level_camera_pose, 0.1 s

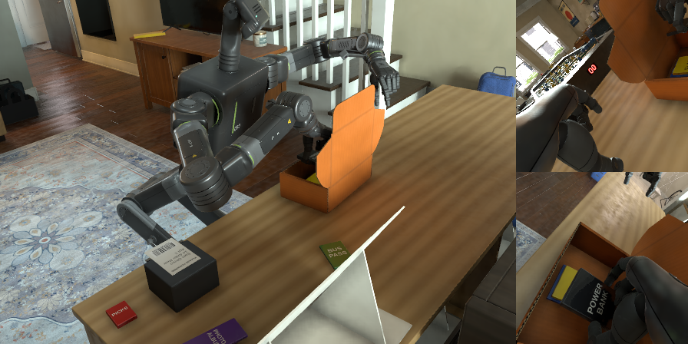R 130 614 1181, 0 100 0, 73 0 68, 35, tips 15 13 112, 16 81 113, 6 45 62, -11 42 56, -22 42 51. L 370 556 1448, 6 94 -33, -16 34 93, 49, tips 15 -3 125, 15 -90 125, 6 -44 74, -10 -40 66, -22 -39 59. Base. Camera 728, -3 48 88, 100 6 0
R533654545500600500573500568035t500500500i500500500m500500500r500500500l500500500 L593639612506594467484534593049t500500500i500500500m500500500r500500500l500500500 B500500500

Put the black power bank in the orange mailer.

R540658554501600501565499576020t501509499i501491498 Ll500500501
